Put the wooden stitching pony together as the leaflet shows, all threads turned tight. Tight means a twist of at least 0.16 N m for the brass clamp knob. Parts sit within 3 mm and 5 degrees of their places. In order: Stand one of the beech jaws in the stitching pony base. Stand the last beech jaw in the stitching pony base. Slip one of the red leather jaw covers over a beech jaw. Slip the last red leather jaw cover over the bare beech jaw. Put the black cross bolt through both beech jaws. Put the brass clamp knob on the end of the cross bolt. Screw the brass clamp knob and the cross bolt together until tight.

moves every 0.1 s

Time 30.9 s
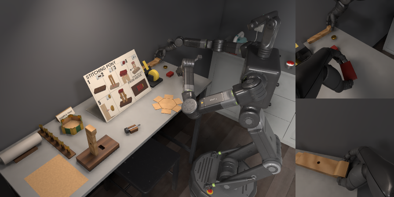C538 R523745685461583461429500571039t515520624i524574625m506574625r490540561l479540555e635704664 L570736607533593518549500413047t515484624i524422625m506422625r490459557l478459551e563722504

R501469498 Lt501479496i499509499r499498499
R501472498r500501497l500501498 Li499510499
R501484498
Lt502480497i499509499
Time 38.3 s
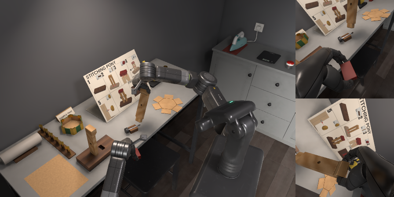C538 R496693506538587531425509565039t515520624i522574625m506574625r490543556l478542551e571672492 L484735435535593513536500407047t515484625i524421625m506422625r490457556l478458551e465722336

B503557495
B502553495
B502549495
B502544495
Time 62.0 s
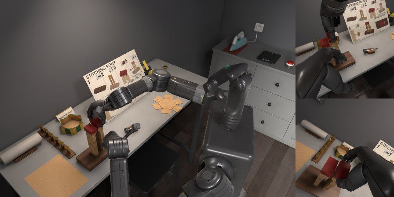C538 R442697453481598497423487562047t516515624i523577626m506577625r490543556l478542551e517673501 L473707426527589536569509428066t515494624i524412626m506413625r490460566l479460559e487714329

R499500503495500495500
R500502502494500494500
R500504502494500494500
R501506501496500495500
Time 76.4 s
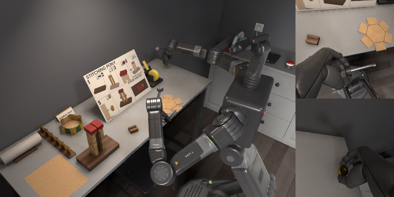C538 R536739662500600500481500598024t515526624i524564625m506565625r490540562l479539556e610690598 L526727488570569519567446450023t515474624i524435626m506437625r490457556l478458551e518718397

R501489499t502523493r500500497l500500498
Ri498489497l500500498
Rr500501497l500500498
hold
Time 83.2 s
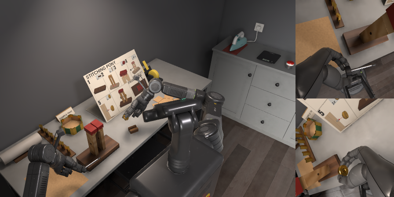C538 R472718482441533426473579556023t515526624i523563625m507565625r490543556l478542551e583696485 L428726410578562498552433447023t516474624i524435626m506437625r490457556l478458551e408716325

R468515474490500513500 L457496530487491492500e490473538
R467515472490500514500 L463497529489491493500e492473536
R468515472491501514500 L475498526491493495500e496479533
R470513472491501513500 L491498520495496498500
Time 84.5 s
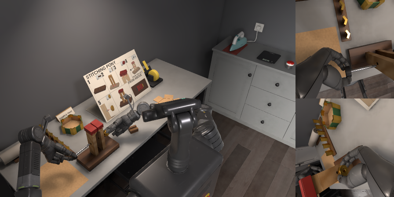C538 R450726463436500423452578541023t515526624i523563625m507565625r490543556l478542551e571713483 L416725425584554498550421465023t514474624i524435626m506437625r490457556l478458551e406705344

hold
L502499500498500502500
L503499501497499503500e498492504
L503498502497499503500
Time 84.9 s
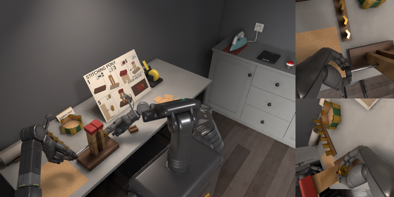C538 R450726463436500423452578541023t515526624i523563625m507565625r490543556l478542551e571713483 L417725425583556497552421467023t515474624i524435626m506437625r490457556l478458551e406704344

L502498502497499502500e498490502
L502499501
hold
hold
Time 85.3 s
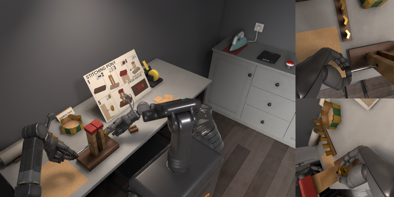C538 R450726463436500423452578541023t515526624i523563625m507565625r490543556l478542551e571713483 L417725426582557497554421469023t515474624i524435626m506437625r490457556l478458551e405701345

hold
L500499500501500500500t505478494
L501499500
L502499501
L503499501
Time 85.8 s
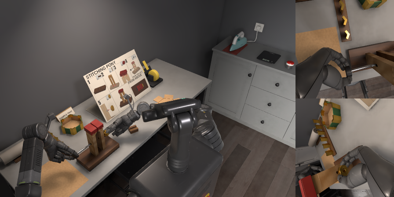C538 R450726463436500423452578541023t515526624i523563625m507565625r490543556l478542551e571713483 L418725426582557497554422469023t516474624i524435626m506437625r490457556l478458551e405702345

L503499502
L503499502
hold
hold
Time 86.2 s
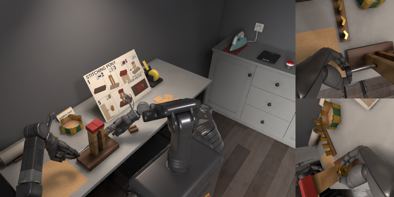C538 R450726463436500423452578541023t515526624i523563625m507565625r490543556l478542551e571713483 L418725427582557497554422469023t516474624i524435626m506437625r490457556l478458551e405702346

hold
L499498496502502498500
L497498494503503497500
L497499495
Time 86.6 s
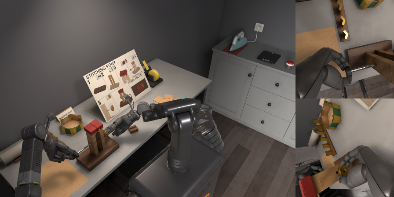C538 R450726463436500423452578541023t515526624i523563625m507565625r490543556l478542551e571713483 L418725426583555496551421465023t516474624i524435626m506437625r490457556l478458551e405702345

hold
hold
hold
hold
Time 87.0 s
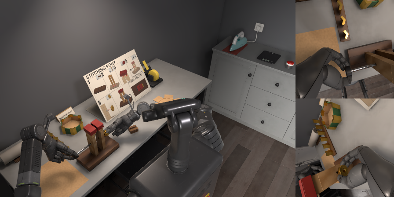C538 R450726463436500423452578541023t515526624i523563625m507565625r490543556l478542551e571713483 L417725426583555496551421465023t516474624i524435626m506437625r490457556l478458551e405702345

hold
hold
hold
Lt502478493m500505498
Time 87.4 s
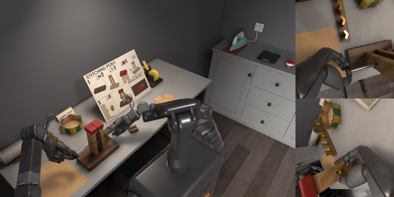C538 R450726463436500423452578541023t515526624i523563625m507565625r490543556l478542551e571713483 L417725426583555496551421465023t516474624i524435626m506437625r490457556l478458551e405702345

hold
Rt503524492
hold
L501500500
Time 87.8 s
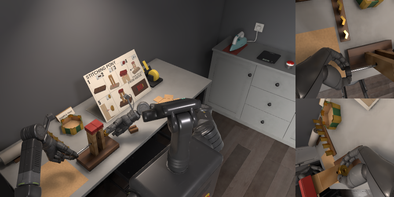C538 R450726463436500423452578541023t515526624i523564625m507566626r490543556l478542551e571713483 L417725426583555496551421465023t514474624i524435626m506437625r490457556l478458551e405702345

L501501500500499501500
L502502500499498501500t504479494
L502500501
L502499501
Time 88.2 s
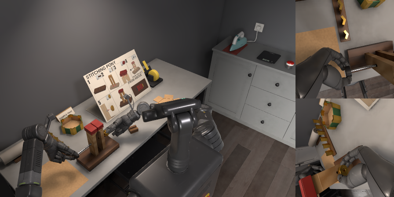C538 R450726463436500423452578541023t516526624i523564625m507566626r490543556l478542551e571713483 L418726427583556497552421467023t515474624i524435626m506437625r490457556l478458551e405703345

L502497501
L502497500
L502496499
L501496499
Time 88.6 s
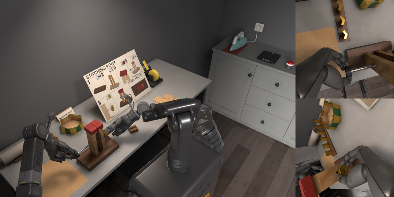C538 R450726463436500423452578541023t516526624i523564625m507566626r490543556l478542551e571713483 L418725427583556497552421467023t515474624i524435626m506437625r490457556l478458551e405702346

L501496499
hold
L501500500
L501501500
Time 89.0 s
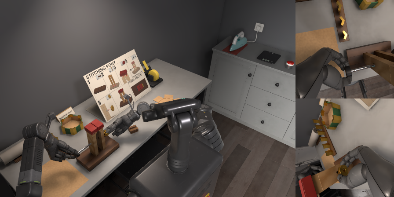C538 R450726463436500423452578541023t516526624i523564625m507566626r490543556l478542551e571713483 L419725428583556497552421467023t515474624i524435626m506437625r490457556l478458551e405702346

hold
hold
hold
hold
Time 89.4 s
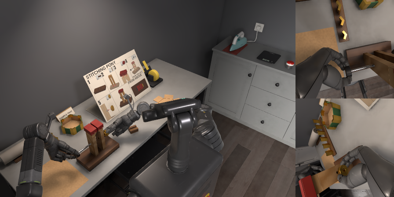C538 R450726463436500423452578541023t516526624i523564625m507566626r490543556l478542551e571713483 L419725428583556497552421467023t515474624i524435626m506437625r490457556l478458551e406702346

hold
hold
hold
hold
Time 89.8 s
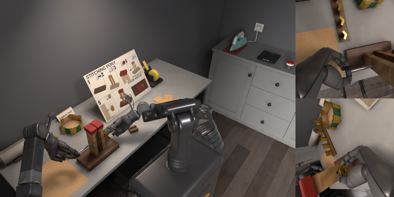C538 R450726463436500423452578541023t516526624i523564625m507566626r490543556l478542551e571713483 L419725428583556497552421467023t515474624i524435626m506437625r490457556l478458551e406702346

hold
hold
hold
hold
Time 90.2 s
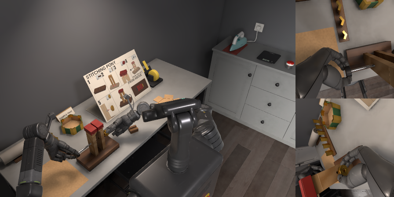C538 R450726463436500423452578541023t516526624i523564625m507566626r490543556l478542551e571713483 L419725428583556497552421467023t515474624i524435626m506437625r490457556l478458551e406702346

hold
hold
hold
hold
hold
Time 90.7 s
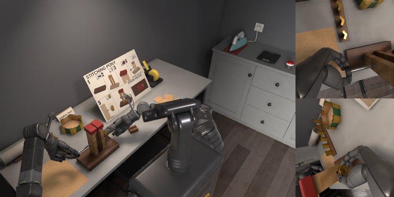C538 R450726463436500423452578541023t516526624i523564625m507566626r490543556l478542551e571713483 L419725428583556497552421467023t515474624i524435626m506437625r490457556l478458551e406702346

Rt501523493i499489497m499488496 Lt505479494
hold
L501499500
L503499502
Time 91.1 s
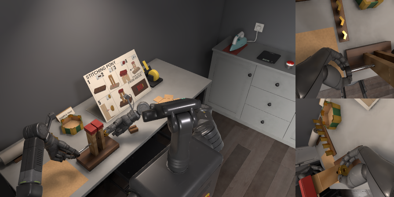C538 R450726463436500423452578541023t514527624i524564626m506566626r490543556l478542551e571713483 L419725428583556497552421467023t516474624i524435626m506437625r490457556l478458551e406702346

L505499503
L506499503
L505498501
L502498502
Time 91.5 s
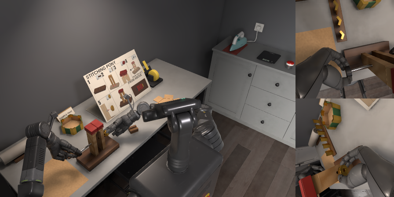C538 R450726463436500423452578541023t514527624i524564626m506566626r490543556l478542551e571713483 L421725429583556497552421467023t516474624i524435626m506437625r490457556l478458551e406702347

L499499502
Rt503523493m499487495 L499501501
L501501499t503478494m500505499
L502498498
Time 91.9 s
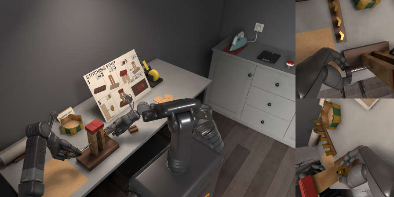C538 R450726463436500423452578541023t515527624i524564626m506566626r490543556l478542551e571713483 L420725430583556497552421467023t515474624i524435626m506437625r490457556l478458551e406702348

L502495499
L501496500
L501500500
hold
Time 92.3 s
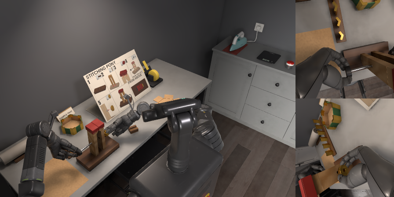C538 R450726463436500423452578541023t515527624i524564626m506566626r490543556l478542551e571713483 L421725430583556497552421467023t515474625i524435626m506438625r490457556l478458551e406702348

L502500500
hold
hold
hold
L498498496
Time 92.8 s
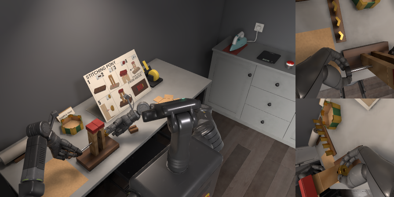C538 R450726463436500423452578541023t515527624i524564626m506566626r490543556l478542551e571713483 L421725430583556497552421467023t515474624i524435626m506438625r490457556l478458551e406702348

L496498494500501501500
L497498497
L500497501
L503499501
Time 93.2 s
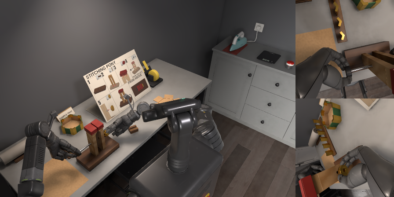C538 R450726463436500423452578541023t515527624i524564626m506566626r490543556l478542551e571713483 L420725429582556496552422467023t515474625i524435626m506438625r490457556l478458551e406702348

L504502498
L502503499
L499500500
L500497500
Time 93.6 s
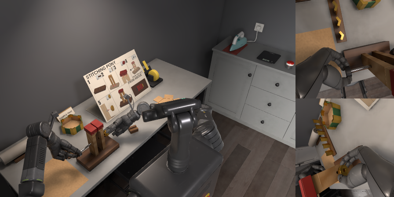C538 R450726463436500423452578541023t515527624i524564626m506566626r490543556l478542551e571713483 L420725430582556496552422467023t515474624i524435626m506438626r490457556l478458551e406702348

L502495498
Rt503522493i498488496
L501499499
L501500501
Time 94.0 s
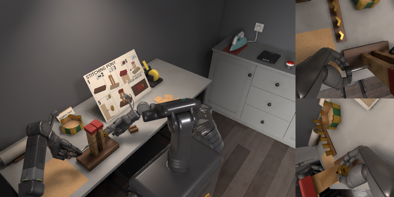C538 R450726463436500423452578541023t515527624i524564625m506566626r490543556l478542551e571713483 L421725430582557496552422467023t516474625i524435626m506438625r490457556l478458551e406702348

hold
L501499500
hold
hold
L504499504
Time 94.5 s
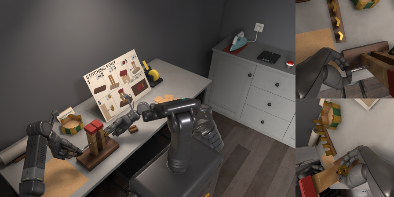C538 R450726463436500423452578541023t516527624i524564625m506566626r490543556l478542551e571713483 L421725430582556496552422467023t516474625i524435626m506438625r490457556l478458551e406702349

L508499508501501499500
L511499511
L510499510
L506499506
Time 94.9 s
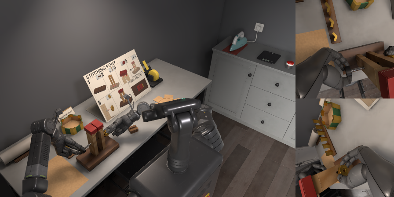C538 R450726463436500423452578541023t516527624i524564625m506566626r490543556l478542551e571713483 L424725434583556496551421466023t516474625i524435626m506438625r490457556l478458551e407703352

hold
hold
hold
hold
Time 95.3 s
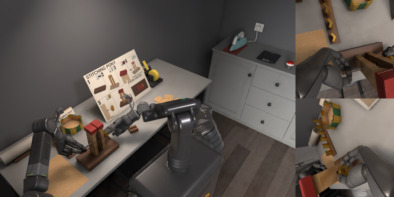C538 R450726463436500423452578541023t516527624i524564625m506566626r490543556l478542551e571713483 L425725435583556496551421466023t516474625i524435626m506438625r490457556l478458551e408702353

L502497500
L502497501499500501500
L503497501
L502498501500501500500
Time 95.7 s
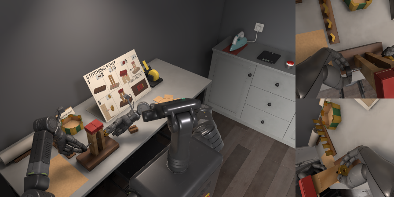C538 R450726463436500423452578541023t516527624i524564625m506566626r490543556l478542551e571713483 L426724436582556495552421466023t516474625i524435626m506438625r490457556l478458551e408702354

L501499501
L500500501
L500501500
L502501498
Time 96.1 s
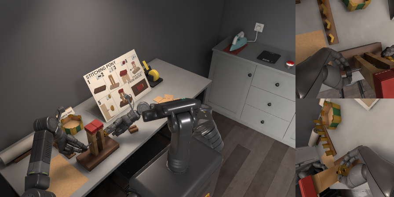C538 R450726463436500423452578541023t516527624i524564625m506566626r490543556l478542551e571713483 L426725436583556495551421466023t515474625i524435626m506438625r490457556l478458551e408702355

hold
L502498498
L502497500
L501498501
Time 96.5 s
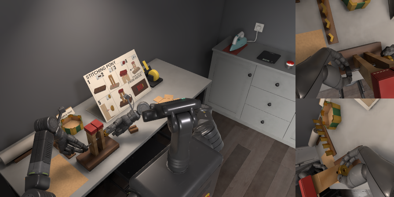C538 R450726463436500423452578541023t516527624i524564625m506566626r490543556l478542551e571713483 L426725436583556495551421466023t516474625i524435626m506438625r490457556l478458551e408702354

hold
hold
Lt502478493i498517494
hold
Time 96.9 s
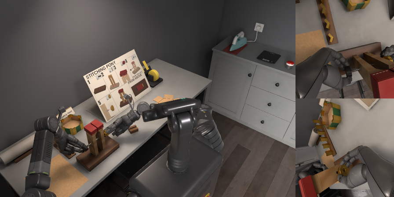C538 R450726463436500423452578541023t516527624i524564625m506566626r490543556l478542551e571713483 L426725437583556495551421466023t515474624i524435626m506438625r490457556l478458551e408702355

hold
L503498501
L505498503
L506498503
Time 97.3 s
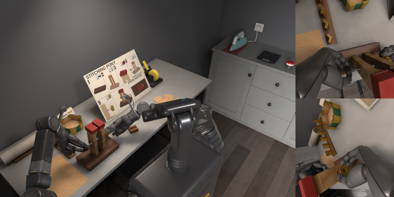C538 R450726463436500423452578541023t516527624i524564625m506566626r490543556l478542551e571713483 L427725438583556495551421466022t515474624i525435626m506438626r490457556l478458551e409702356

L505499502
L502498502
L500499502
L499500500
